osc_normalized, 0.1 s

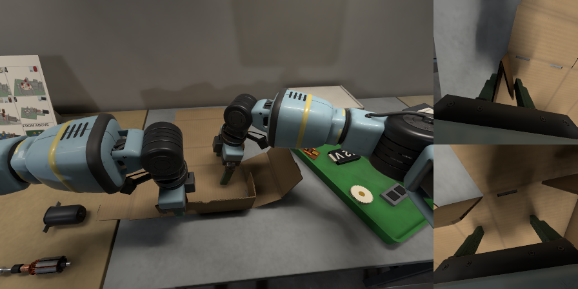R 543 -55 16, 0 21 -98, -100 -2 0, 99. L 413 64 44, 1 0 -100, 100 1 1, 38. Base. Head -5 46. Camera 176 -7 497, 69 -6 -72, -9 -100 0

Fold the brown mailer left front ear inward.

[0.000, 0.000, 0.000, 0.000, 0.000, 0.000, -0.81, 0.063, 0.024, 0.104, 0.000, -0.004, 0.142, 0.00, 0.000, 0.000, 0.000, 0.000, 0.000]
